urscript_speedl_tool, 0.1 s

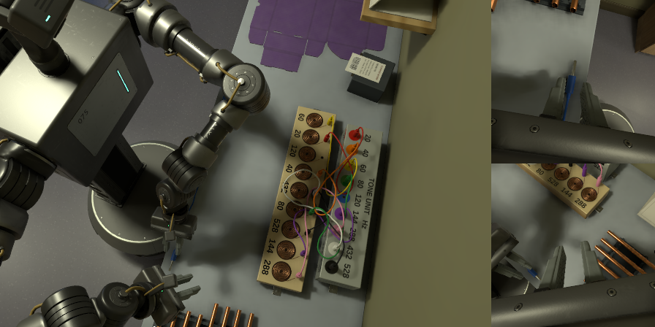R -122 921 62, 57 78 26, 59 -16 -79, 23. L -197 1081 169, -14 82 -55, -97 0 26, 22. Base. Camera 1138, 0 93 36, 100 0 0

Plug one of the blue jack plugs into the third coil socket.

speedl(in_tool([0.000, 0.000, 0.000, 0.00, 0.00, 0.00]), a=5) # right
rq_move(203) # right
speedl(in_tool([-0.040, -0.003, 0.078, 0.04, 0.35, 0.03]), a=5) # left
rq_move(203) # left
set_base([0.000, 0.000, 0.00])
